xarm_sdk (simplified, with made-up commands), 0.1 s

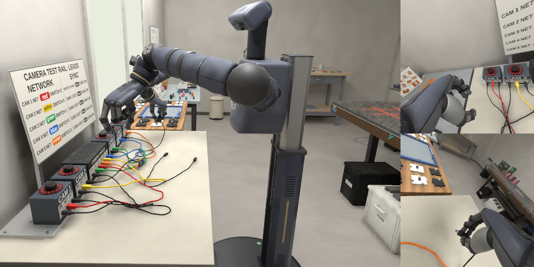R 479 -323 137, 4 -5 -100, -77 -64 0, 7, tips 15 36 124, 24 58 125, 6 59 125, -10 43 56, -22 42 51. L 496 361 301, 5 -6 -100, -82 -58 0, 33, tips 15 -22 124, 23 -71 125, 6 -71 125, -10 -40 66, -21 -39 59. Base. Camera 280 1162 544, -2 -95 -31, -100 1 1
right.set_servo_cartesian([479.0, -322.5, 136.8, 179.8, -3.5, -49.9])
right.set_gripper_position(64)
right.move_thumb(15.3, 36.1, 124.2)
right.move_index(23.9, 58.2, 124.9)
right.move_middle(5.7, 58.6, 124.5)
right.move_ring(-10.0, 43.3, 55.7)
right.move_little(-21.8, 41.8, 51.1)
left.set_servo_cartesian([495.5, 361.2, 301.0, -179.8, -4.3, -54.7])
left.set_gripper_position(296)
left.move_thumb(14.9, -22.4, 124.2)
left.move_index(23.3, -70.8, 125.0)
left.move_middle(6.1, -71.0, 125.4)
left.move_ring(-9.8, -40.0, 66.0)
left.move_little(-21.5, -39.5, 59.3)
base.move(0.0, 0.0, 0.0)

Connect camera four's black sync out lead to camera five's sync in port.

right.set_servo_cartesian([505.3, -329.7, 129.7, 180.0, -4.0, -34.7])
right.set_gripper_position(0)
right.move_thumb(16.4, 52.4, 119.0)
right.move_index(22.1, 50.0, 122.0)
right.move_middle(5.6, 51.5, 121.5)
right.move_ring(-10.3, 42.8, 55.9)
right.move_little(-21.4, 41.8, 51.2)
left.set_servo_cartesian([495.3, 361.5, 301.1, -179.8, -4.3, -54.7])
left.move_thumb(15.1, -22.5, 124.8)
left.move_index(23.5, -70.2, 125.2)
left.move_middle(6.5, -70.9, 125.2)
left.move_ring(-9.9, -40.1, 65.6)
left.move_little(-21.0, -39.6, 58.4)
